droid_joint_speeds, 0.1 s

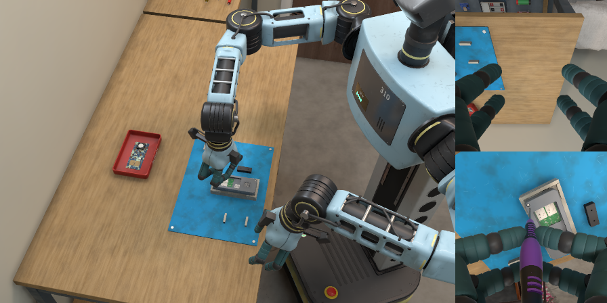R joints 87 19 -88 84 -91 91 29, 489 -32 86, -2 0 -100, -81 -58 2, 3, tips 18 -10 107, 19 9 107, -19 5 109, -19 -5 109. L joints 125 67 -116 118 97 -70 -70, 479 233 178, 31 -17 -94, 49 87 0, 58, tips 19 37 131, 19 -36 131, -19 -37 131, -19 36 131. Torso joints 649. Base. Camera 707 680 1135, -19 -59 -79, -95 31 0

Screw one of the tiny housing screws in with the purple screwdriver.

[0.03, 0.12, -0.02, 0.18, -0.01, 0.04, -2.09, 1.00, 0.000, 0.000, 0.000, 0.000, 0.000, 0.000, 0.000, 0.000, 0.000, 0.000, 0.000, 0.000, 0.00, 0.00, 0.00, 0.00, 0.00, 0.00, 0.00, 0.48, 0.000, 0.000, 0.000, 0.000, 0.000, 0.000, 0.000, 0.000, 0.000, 0.000, 0.000, 0.000, 0.000, 0.000, 0.000, 0.00]
